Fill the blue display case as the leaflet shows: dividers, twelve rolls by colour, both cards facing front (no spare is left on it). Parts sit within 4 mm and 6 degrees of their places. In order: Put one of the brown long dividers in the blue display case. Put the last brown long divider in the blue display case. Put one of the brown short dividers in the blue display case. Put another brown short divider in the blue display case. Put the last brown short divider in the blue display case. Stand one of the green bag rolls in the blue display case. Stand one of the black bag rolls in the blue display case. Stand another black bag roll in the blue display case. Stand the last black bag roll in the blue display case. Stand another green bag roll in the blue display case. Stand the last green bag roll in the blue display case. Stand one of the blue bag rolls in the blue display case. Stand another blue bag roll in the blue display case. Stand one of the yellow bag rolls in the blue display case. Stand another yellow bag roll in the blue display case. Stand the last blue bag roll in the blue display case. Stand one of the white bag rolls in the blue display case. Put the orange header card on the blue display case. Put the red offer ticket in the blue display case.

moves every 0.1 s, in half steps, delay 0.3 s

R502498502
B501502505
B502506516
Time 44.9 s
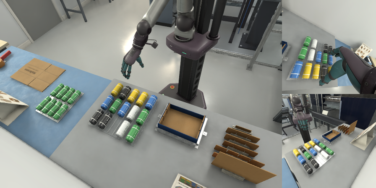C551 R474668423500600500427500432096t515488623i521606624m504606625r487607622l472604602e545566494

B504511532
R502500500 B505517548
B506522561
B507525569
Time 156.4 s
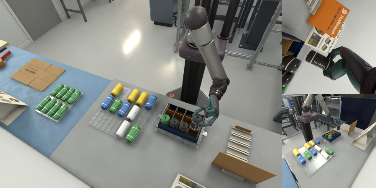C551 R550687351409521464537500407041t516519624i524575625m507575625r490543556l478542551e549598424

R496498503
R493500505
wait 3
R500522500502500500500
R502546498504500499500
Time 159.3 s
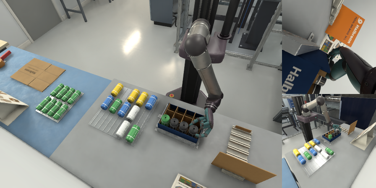C551 R550716351409522464537501407053t515513624i524581625m507581625r490542557l478541552e549622410

R500494502t500501500r500500502l500500502
R500476502r500500502
R498454502502502498500
R490436503508508485500r500500501l501500501
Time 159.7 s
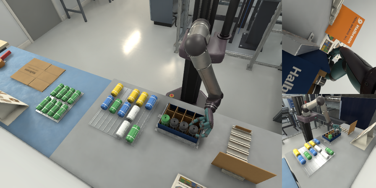C551 R550716351409522464537501407053t515512624i524580625m507581625r490542563l478541557e549622410

R475428503512518467500r500499501l501500501
R441420506513532449500e436398590
R406414510510546439500r500499501l500499501e425400607
R379418516500560437500e430418604
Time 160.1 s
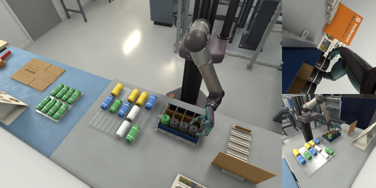C551 R549709351409526467535502406053t516513624i524580625m507581625r490541565l478540558e547612415

R372430519492570442500e442444585
R376454522482576451500
R382472523478580457500
R388490523475580460500
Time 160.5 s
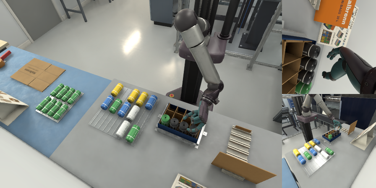C551 R534697353418557493508499400053t515513624i524580625m507581625r490540566l478539560e535597432

R392502524473582462500
R394514522468580466500e452532512
R392524522466582467500
R392536522464580469500
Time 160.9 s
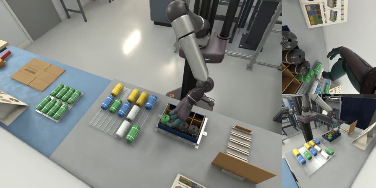C551 R515693358439577518461490409053t515513624i524580625m507581625r490540566l478539560e529597438

R390544522464580469500
R392552520461578473500
R391556518458578478500
R395560516455580486500
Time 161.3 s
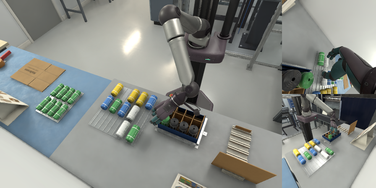C551 R498698361467591524421487440053t515513624i524580625m507581625r490540566l478539560e520604440

R403560515455580492500
R418556513454580500500
R434548511457578506500
R457536508462570511500e493554477
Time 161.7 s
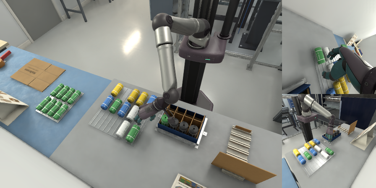C551 R480708364488599510402489486053t515513624i524580625m507581625r490540566l478539560e513614440

R475526505470558512500
R490520503480540512500
R496520501489524507500
R500514502496512503500
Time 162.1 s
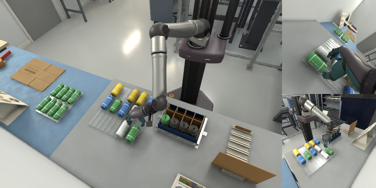C551 R469717364485599492406489533053t515513624i524580625m507581625r490540566l478539560e511623437

hold
hold
hold
hold
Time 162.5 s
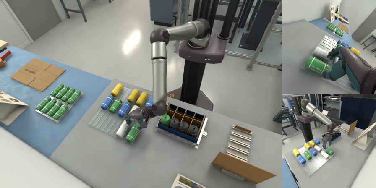C551 R468720364480597487413488547053t515513624i524580625m507581625r490540566l478539560e511626435

hold
hold
R502498500
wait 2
R502514500
R504530501
R504540503
R502540502
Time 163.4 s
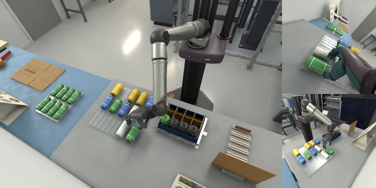C551 R468720364480597487413488547053t515513624i524580625m507581625r490540566l478539560e511627434

R500536502
R500530502
R502520502
hold
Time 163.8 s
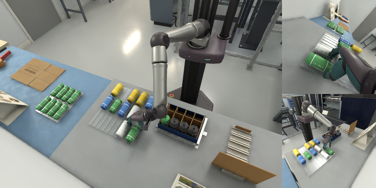C551 R468727364480597488413488547053t515513624i524580625m507581625r490540566l478539560e511631433

hold
hold
Rt500506500i500494500m499494500
Rt500503500i500498500m499498500
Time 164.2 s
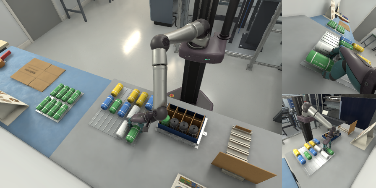C551 R468730364480597488413488547053t515513624i524580625m507581625r490540566l478539560e511633432

Rt500514499i499494500m499494499r500500498l501500498
Rt501524495i499489498m500490497r500500497l501500497
Rt502532491i499484497m500485495
Rt502529491i499484497m500485495r500500497l501501497
Rt503531490i498481496m499481495r500500497
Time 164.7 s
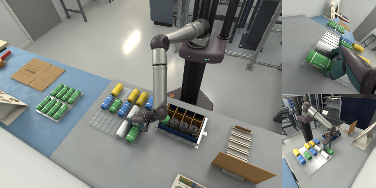C551 R468730364480597488413488547043t515520624i523577625m506578625r490540564l479539558e511633432

Rl501501498
Rr500500497l500500498
Rt503532490l500500498
hold
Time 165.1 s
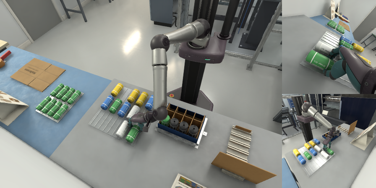C551 R468730364480597487413488547041t515521624i523576625m506577625r490540561l479540555e511633432

Rr500501498l500501498
R502496500
R502478500
R502460500502498502500r500501499l500501499
R504448503507492507500
R508446503517482512500
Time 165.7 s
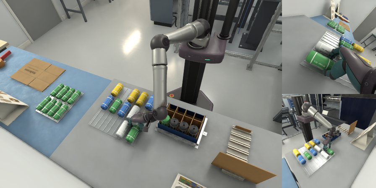C551 R468729364480597488413488547041t516520624i523576625m505576625r490541558l479541552e511632432

R522446505529466522500r500501499
R535442509542452532500
R549436515549442539500
R558430520553440541500
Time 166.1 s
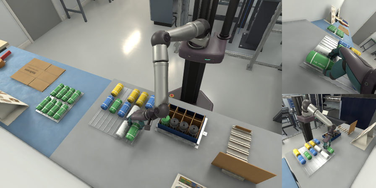C551 R469721364475597493410479538041t516520624i523576625m505576625r490541557l478542551e513626432

R561428524553438541500
R565428527555438542500
R565432529555438542500e550434503
R566436531555438544500
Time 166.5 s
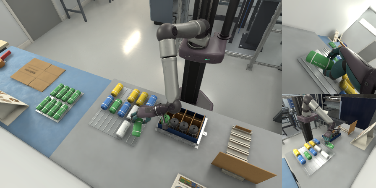C551 R477709368453588509412453495041t516520624i523576625m505576625r490542556l478542551e522614430

R566440533553438543500
R570444534553438543500
R572450534553438541500t502533489r499501499
R574458534553438541500
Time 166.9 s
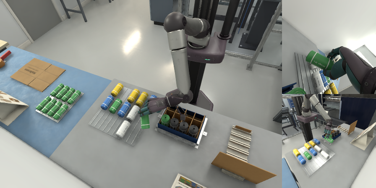C551 R488697372428569512436443448041t516520624i523576625m505576625r490542556l478542551e531603431

R574466534553438541500
R576474534551438541500
R578482533551438541500e539466513
R581490531551440541500e535470513
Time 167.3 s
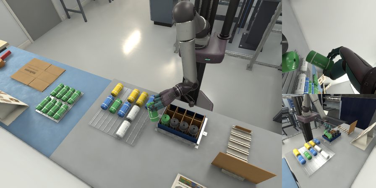C551 R500689377411546500476454415041t516520624i523576625m505576625r490543556l478542551e540593433

R577498526546444536500
R570504521540452532500
R554508515531462524500
R539508509522474517500
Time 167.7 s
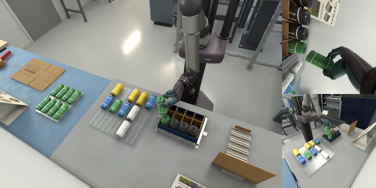C551 R513686381406527478517481403041t516520624i523576625m505576625r490543556l478542551e547588435

R521506507513486510500
Rt501533490m500483495
R502500502502498500500
hold
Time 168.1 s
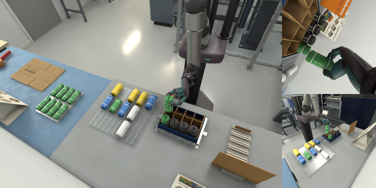C551 R521687382409520464536499407041t516520624i523576625m505576625r490543556l478542551e550586435

hold
R500522502502500498500
R500546500
R500570500504500499500
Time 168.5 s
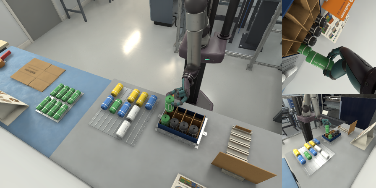C551 R521687382409521464537500407041t515520624i523576625m506576625r490543556l478542551e550586435

R500576500
R499574504e473578444
R499570504e474578450
R499570504e476580454
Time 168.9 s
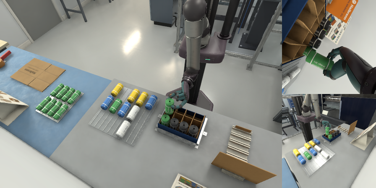C551 R521697382409522464537502407041t515520624i523576625m506576625r490543556l478542551e548594428

R500572502
R500564502
R500548502
R500526502
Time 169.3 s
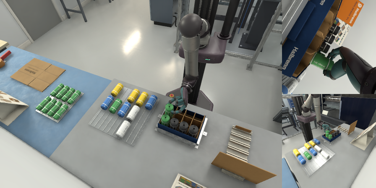C551 R521710382409522464537502407041t515520624i523576625m506576625r490543556l478542551e543608419

hold
hold
hold
Rt501525493i499487498m500487496
